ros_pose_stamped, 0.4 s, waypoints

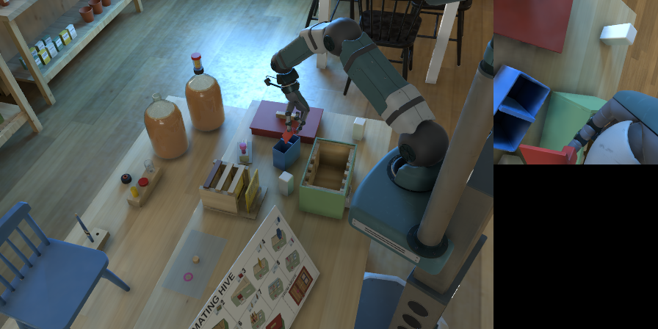R 528 -95 991, -25 69 -68, -50 -69 -53, 8, tips 14 31 124, 15 63 125, 6 45 62. Base. Camera -165 808 2065, 49 -46 -74, -75 -66 -8
pose: {position: {x: 0.5283, y: -0.0952, z: 0.9913}, orientation: {x: -0.895, y: 0.196, z: 0.212, w: 0.341}}
gripper: {position: 0.0084}
thumb: {thumb_x: 0.0144, thumb_y: 0.0307, thumb_z: 0.1243}
index: {index_x: 0.0153, index_y: 0.0629, index_z: 0.1248}
middle: {middle_x: 0.0065, middle_y: 0.0452, middle_z: 0.0623}
base: {forward: 0.0000, left: 0.0000, turn_left: 0.000}

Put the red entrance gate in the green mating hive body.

pose: {position: {x: 0.4928, y: -0.0974, z: 0.9917}, orientation: {x: -0.839, y: 0.400, z: 0.260, w: 0.262}}
gripper: {position: 0.0000}
thumb: {thumb_x: 0.0158, thumb_y: 0.0404, thumb_z: 0.1212}
index: {index_x: 0.0165, index_y: 0.0534, index_z: 0.1221}
middle: {middle_x: 0.0065, middle_y: 0.0452, middle_z: 0.0622}
base: {forward: -0.0001, left: 0.0000, turn_left: 0.000}
